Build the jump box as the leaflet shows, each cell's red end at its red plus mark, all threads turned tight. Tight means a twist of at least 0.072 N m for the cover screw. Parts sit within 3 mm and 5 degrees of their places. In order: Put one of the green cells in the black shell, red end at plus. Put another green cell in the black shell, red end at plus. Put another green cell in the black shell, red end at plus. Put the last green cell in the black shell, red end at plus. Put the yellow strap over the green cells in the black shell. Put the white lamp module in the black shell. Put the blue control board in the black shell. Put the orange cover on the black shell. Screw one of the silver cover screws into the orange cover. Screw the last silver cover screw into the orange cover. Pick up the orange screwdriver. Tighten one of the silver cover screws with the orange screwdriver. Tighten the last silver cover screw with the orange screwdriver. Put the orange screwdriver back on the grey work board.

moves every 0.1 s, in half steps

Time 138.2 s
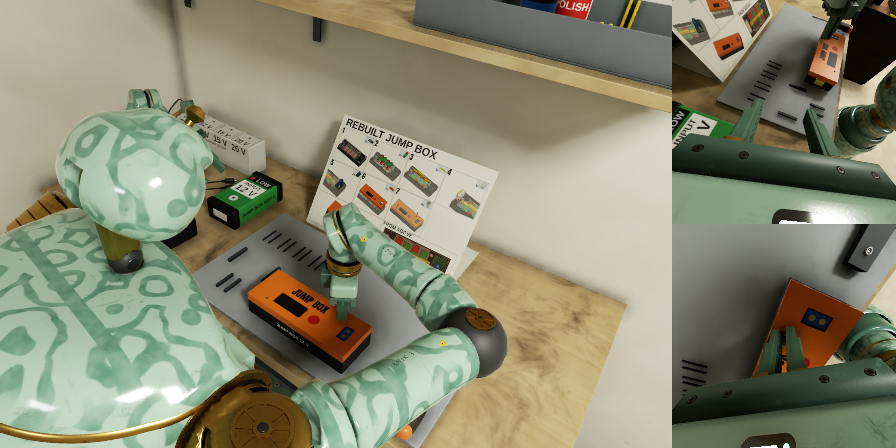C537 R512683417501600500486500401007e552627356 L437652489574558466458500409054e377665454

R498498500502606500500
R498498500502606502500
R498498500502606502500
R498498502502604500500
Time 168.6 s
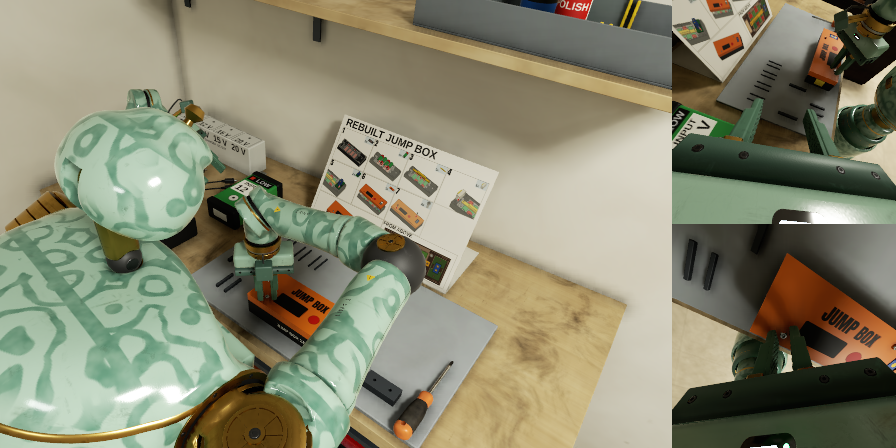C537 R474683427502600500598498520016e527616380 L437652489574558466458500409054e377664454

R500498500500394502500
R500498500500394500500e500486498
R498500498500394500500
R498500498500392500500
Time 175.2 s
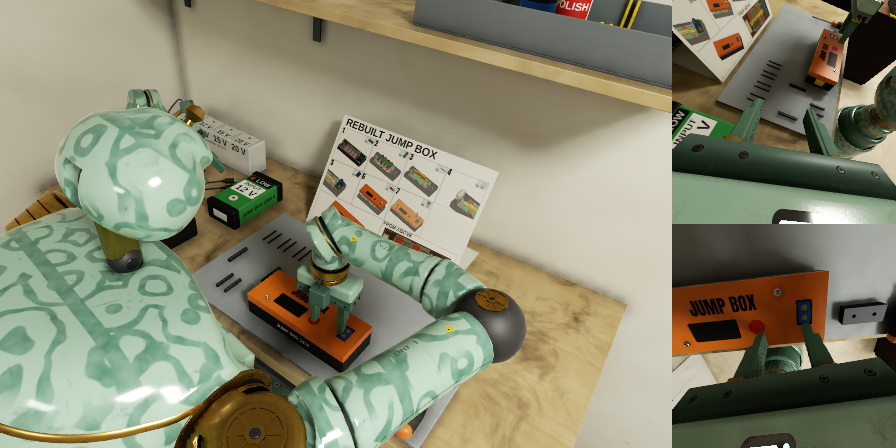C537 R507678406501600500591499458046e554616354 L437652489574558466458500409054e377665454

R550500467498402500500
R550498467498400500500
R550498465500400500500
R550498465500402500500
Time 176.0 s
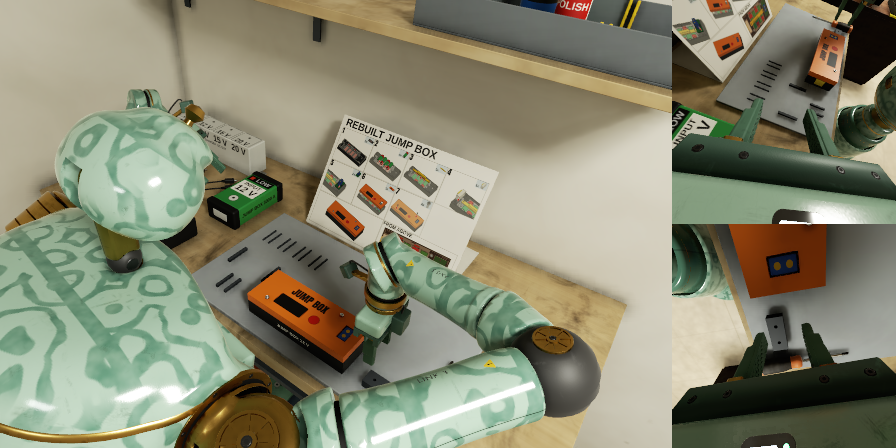C537 R529678391500600502546498589046e563606331 L437652489574558466458500409054e377665454

R550500465500400502500
R550500467500402500500
R550498467500402500500
R550500465498400500500
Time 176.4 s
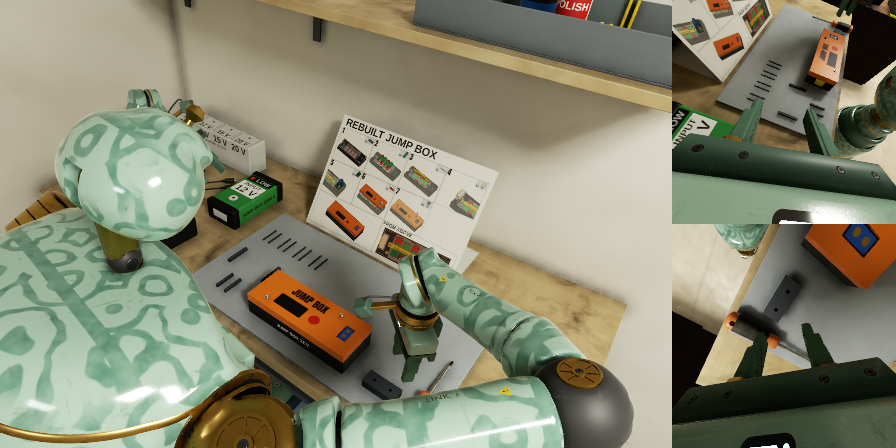C537 R541678384499600501473498596046e565603319 L437652489574558466458500409054e377665454

R550508467500402498500
R545518470500410500500
R533528476498432500500
R522534484500456500500
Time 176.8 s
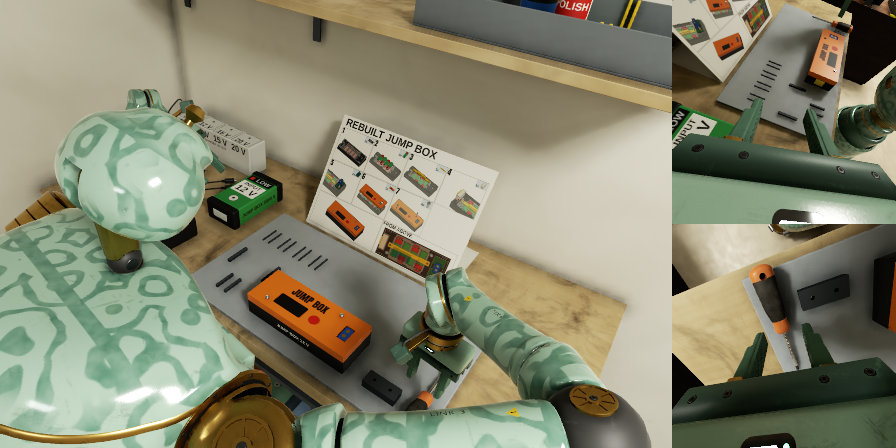C537 R549683378498600501424498565046e565604311 L437652489574558466458500409054e377665454

R510530492500478500500
R503522496
R498512500
hold
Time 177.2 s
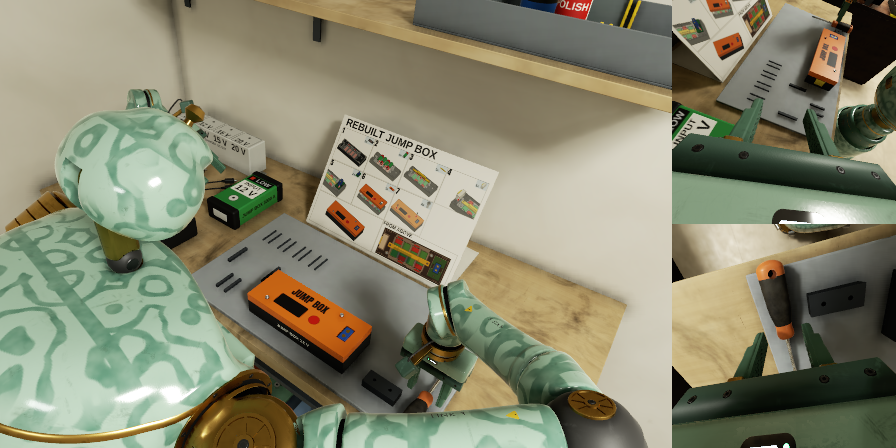C537 R550687378498600500420498560046e566606311 L437652489574558466458500409054e377665454

hold
R500498500
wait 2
R500502500500500498500
R500506500
R500518500498500498500
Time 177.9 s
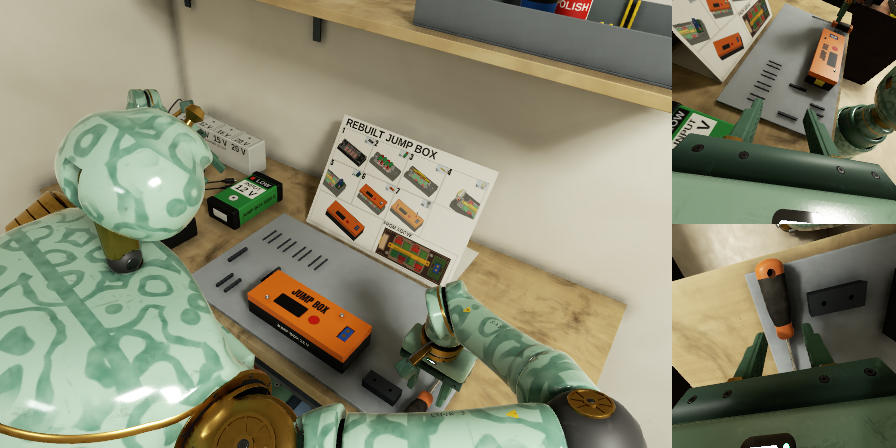C537 R550688378499600501420499560046e566607312 L437652489574558466458500409054e377664454

R500528500
R498532500
R498528498
R498520498
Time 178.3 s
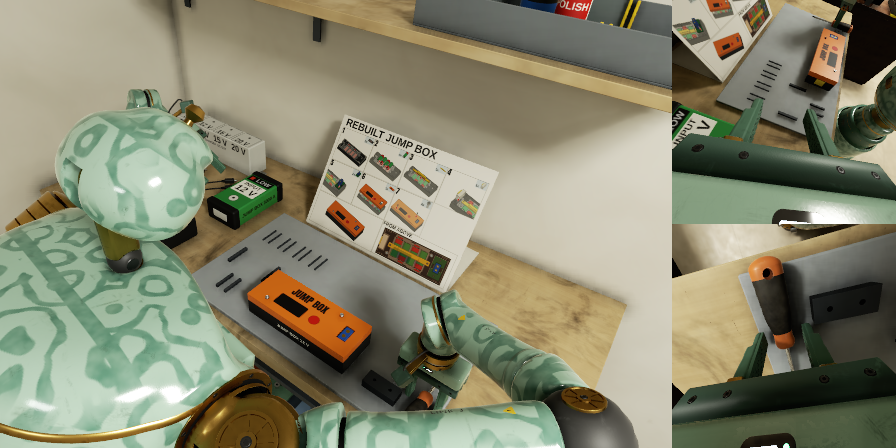C537 R550694378500600500420500560046e566610314 L437652489574558466458500409054e377665454

R500510500
R500504500
hold
hold
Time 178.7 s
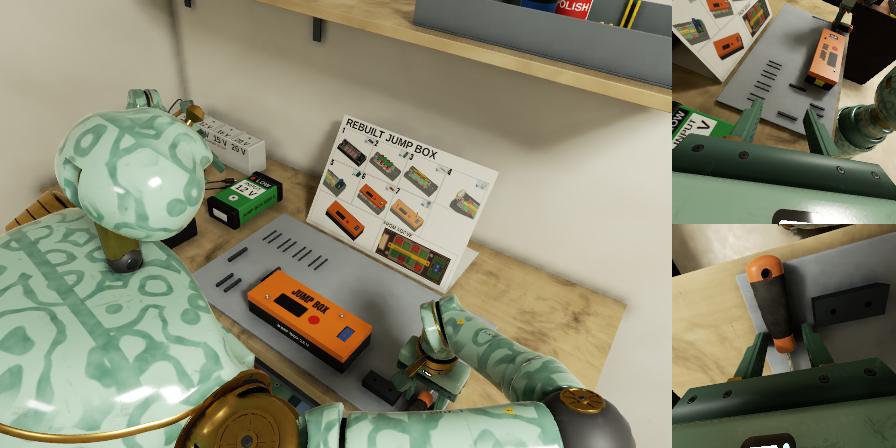C537 R550696378500600500420500560046e566610314 L437652489574558466458500409054e377664454

R500498498500500498460
R500498500500500498460
R498498500500500500460
R498500500500500502490
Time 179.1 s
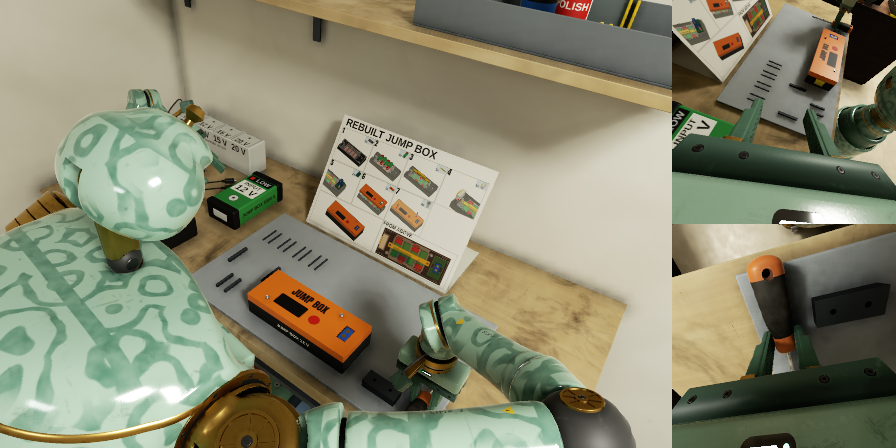C537 R550696378500600500420501560026e566610314 L437652489574558466458500409054e377665454

R498500500500500500490
R500500500500500500490
hold
hold
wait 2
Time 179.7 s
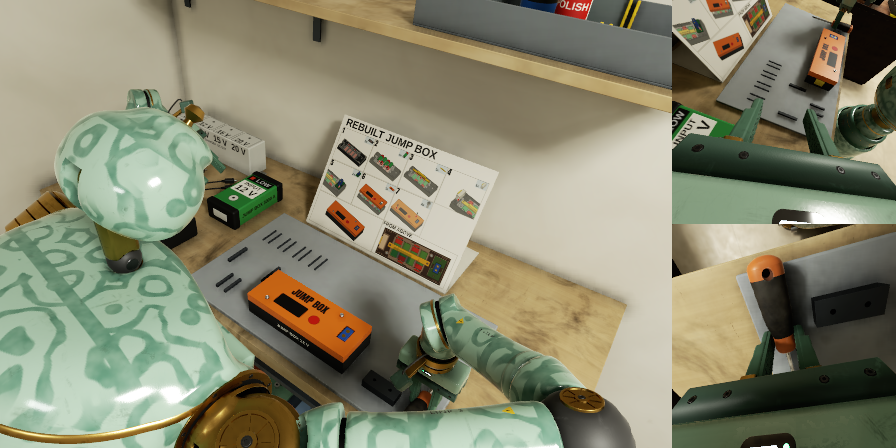C537 R550696378500600500420500560026e566610314 L437652489574558466458500409054e377665454

R500492500
R500480500
R500454498
R500426500
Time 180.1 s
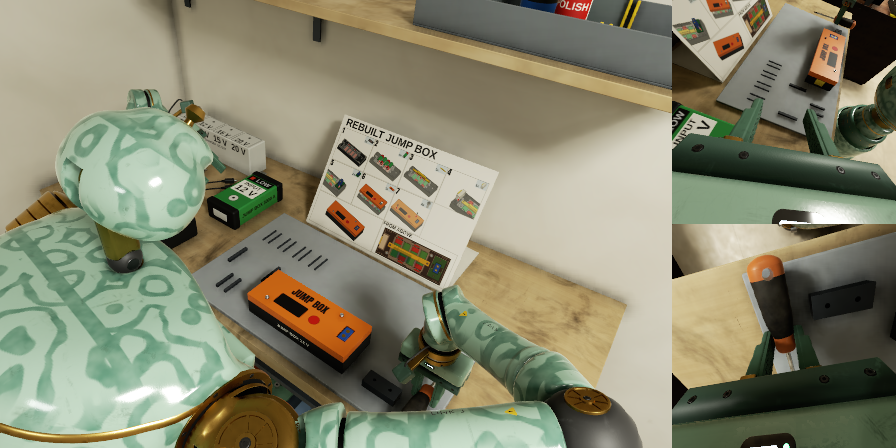C537 R550689378500600500420500560026e566608313 L437652489574558466458500409054e377665454

R496410501502502500500
R491404506503506505500
R476402520509518516500
R461402533515532528500e493478484
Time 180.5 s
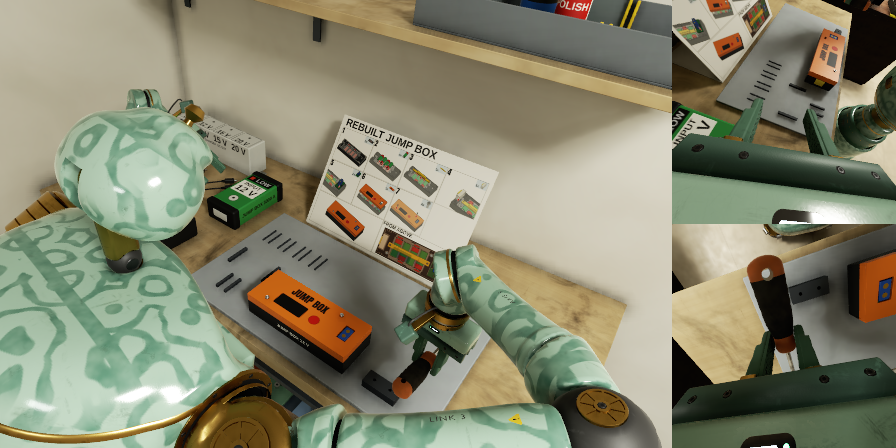C537 R546667381492600506427490568026e564600308 L437652489574558466458500409054e377664454

R445410542517542536500 L498494498
R433422550519548545500 L498486498
R430448553516550552500 L500462500
R432470553513550556500 L500436500
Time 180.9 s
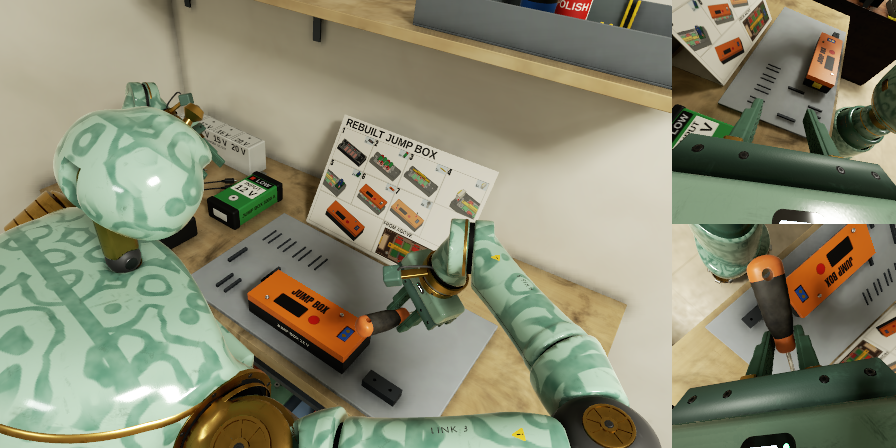C537 R532653392464590525463462585026e564601306 L437646489574558466458500409054e376662455

R432486553511548557500 L503416495499498504500
R430492551508544559500e507544504 L509406486496496507500e467418530
R431492549504540562500e507544507 L528406465492488517500e470410529
R431490549501538566500e507550514 L547416440488478530500e492412529
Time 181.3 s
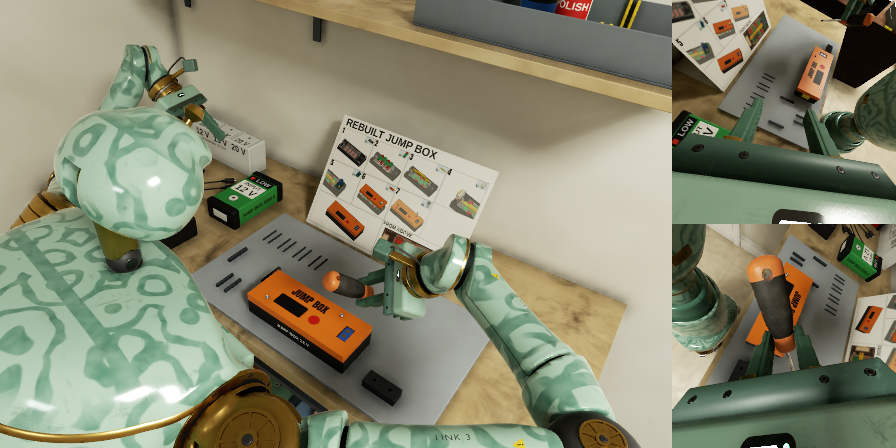C537 R517650403439567543511453588026e566610308 L441626484569564468464492407054e371645462

R433490550499534567500 L563442421484470540500
R435490548494530568500 L573468411483464543500
R435490548492524570500 L576486407485460544500
R437490548492520570500 L574498405489456545500
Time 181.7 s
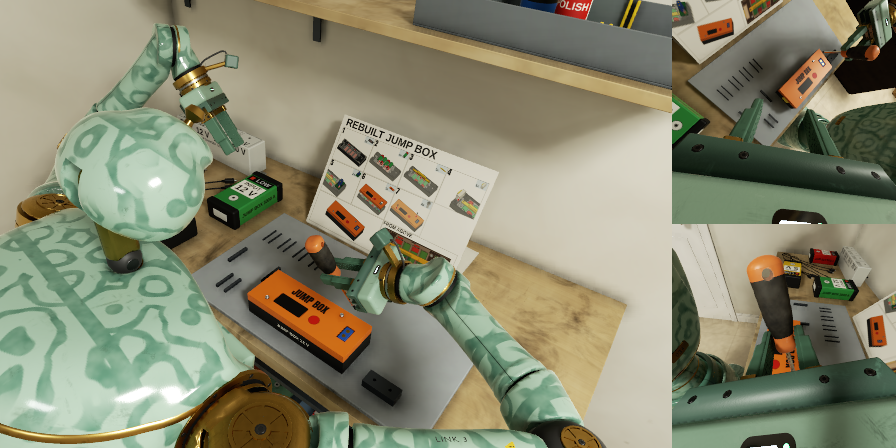C537 R503648414423533554548474584026e567623314 L457620465552582476497473404054e377629468

R442490543491516565500 L574504405491454543500
R450490537492512558500 L574502405494454542500
R467494524494506540500 L574502405496452540500
R483498513498504522500 L574502405500450539500
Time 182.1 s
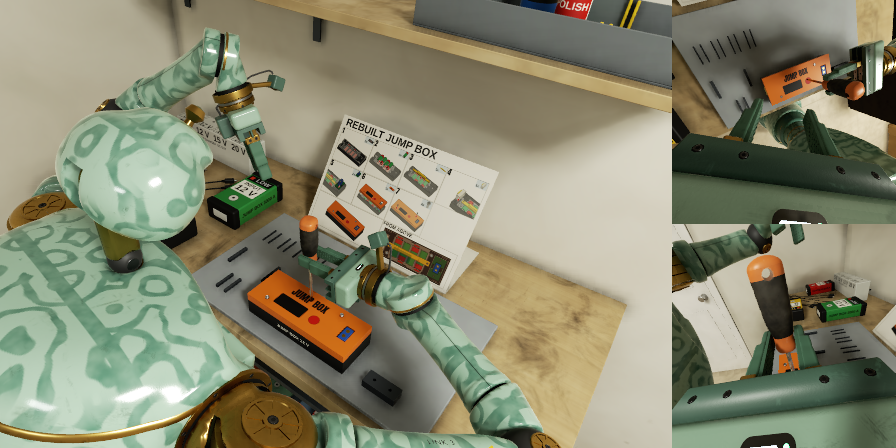C537 R494646421419508558558498581026e564639320 L474621444530594486540474412054e398612472

R491500504500502510500 L574502405505450538500
R496502499499500504500 L574500407507448536500
L569500414508450532500
L558500424509458526500
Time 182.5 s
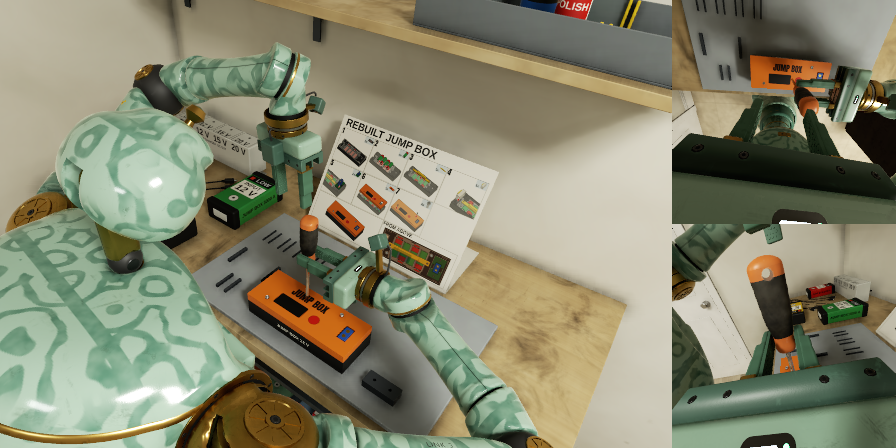C537 R493646421419505559559500581026e563642321 L490621425506600497574493433054e424591463

L539500449509472516500
L522500472505486507500
L509500487502494502500
R498498500
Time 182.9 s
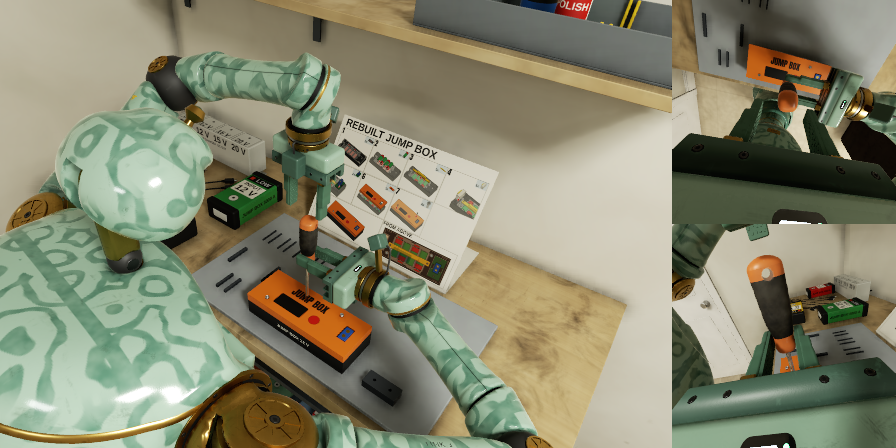C537 R493646421419506559559500581026e563642321 L494622420500600500581500441054e434584455

hold
hold
L500500498498500500500
L505502497
L505506495498500500500
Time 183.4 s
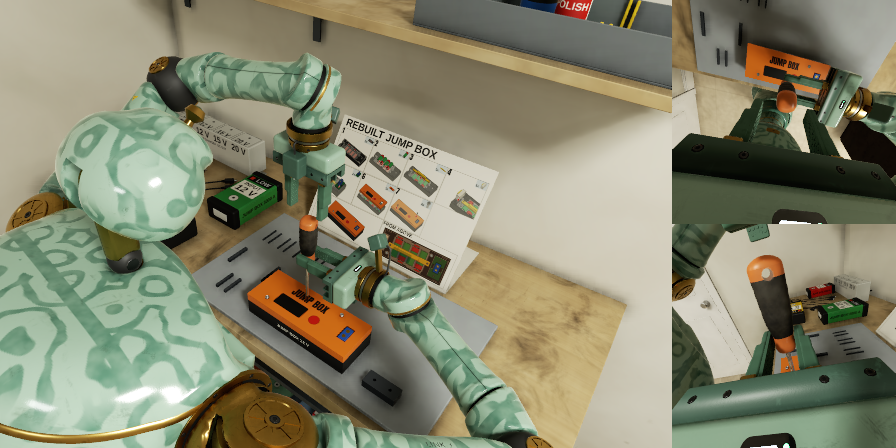C537 R493646421419506559559500581026e563642321 L495622420500600499581500441054e434584455

L505514495498500498500
L502530498e505530513
L500544500498502500500e507538516
L498550500e505538515
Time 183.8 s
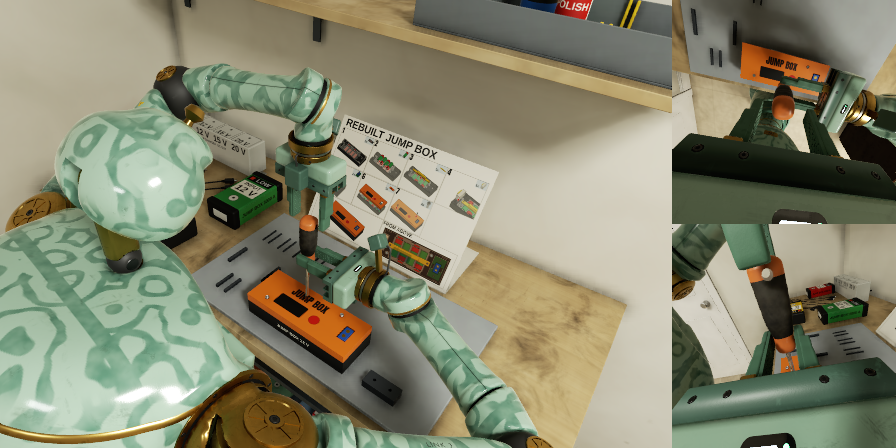C537 R493646421419506559559500581026e563642321 L495628419501600498581498441054e435590457

L498552498500500500500e507540514
L498548498
L498540500
L498526500
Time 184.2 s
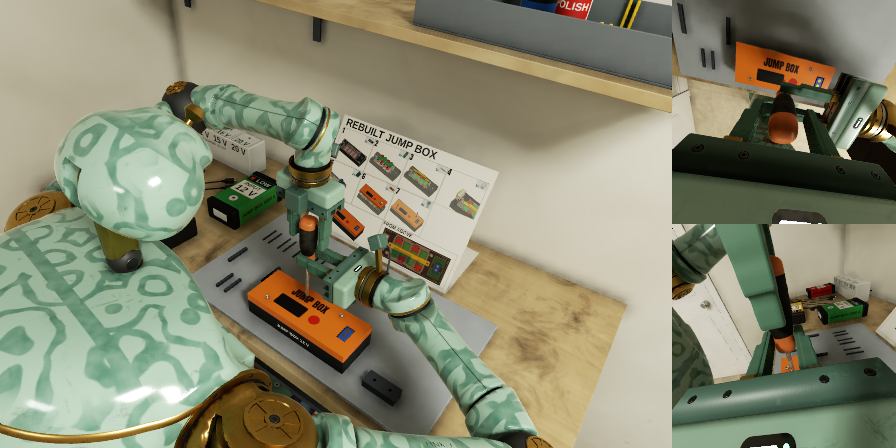C537 R493646421419506559559500581026e563642321 L495639419501600498581498441054e436598460

L500512500
L500504498
L498500498
hold
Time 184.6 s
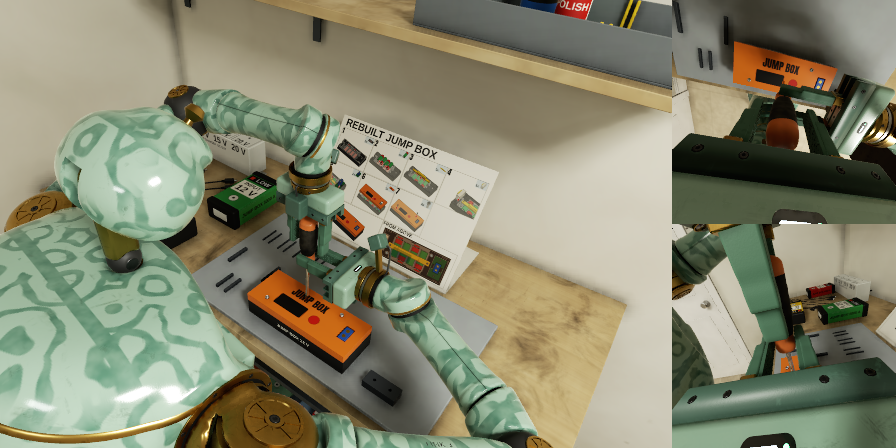C537 R493646421419506559559500581026e563642321 L495641419501600498581498441054e437599460

L498498500500500500460
L498498500500500500460
L500498500500500500463
hold
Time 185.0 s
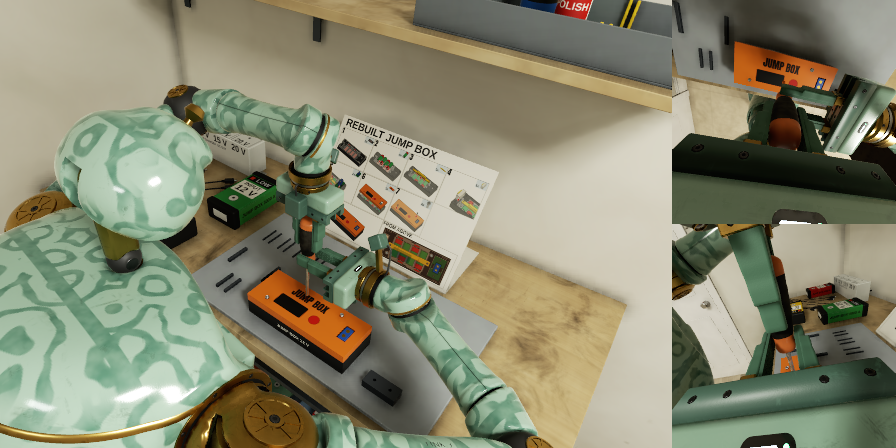C537 R493646421419505559559500581026e563642321 L495641419500600498581498441029e437599460

hold
hold
R498500500500500500524
hold
hold
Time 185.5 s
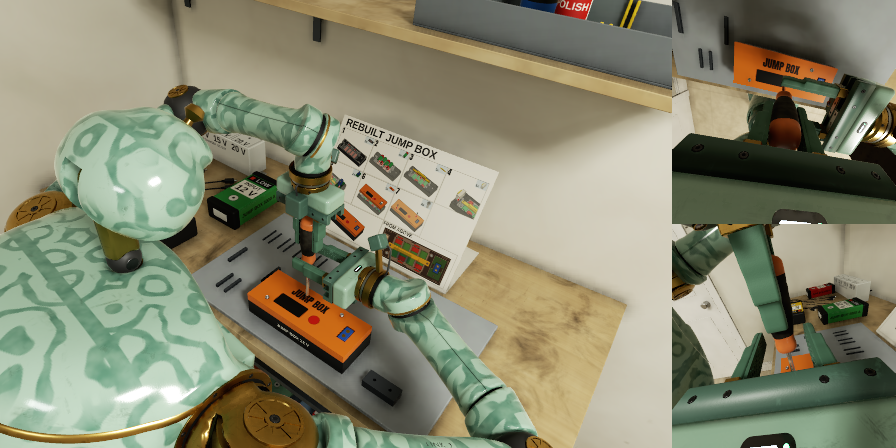C537 R493646421419505559559501581050e563642321 L495641419501600498581498441029e437599460

hold
R503498496
R510498490
R531496476
R560496455
